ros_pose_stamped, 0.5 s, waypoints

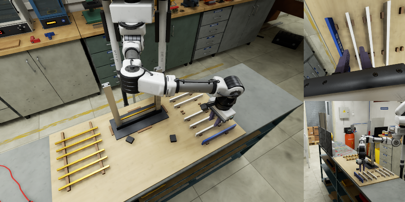R 602 414 90, 0 0 -100, -86 -51 0, 26. Base. Camera 1017 158 695, -65 -6 -75, -7 100 -2
pose: {position: {x: 0.6019, y: 0.4141, z: 0.0897}, orientation: {x: -0.868, y: 0.497, z: 0.001, w: 0.000}}
gripper: {position: 0.0259}
base: {forward: 0.0000, left: 0.0000, turn_left: 0.000}

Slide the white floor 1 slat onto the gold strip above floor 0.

pose: {position: {x: 0.6019, y: 0.4141, z: 0.0357}, orientation: {x: -0.868, y: 0.497, z: 0.000, w: 0.003}}
base: {forward: -0.0001, left: -0.0003, turn_left: 0.000}
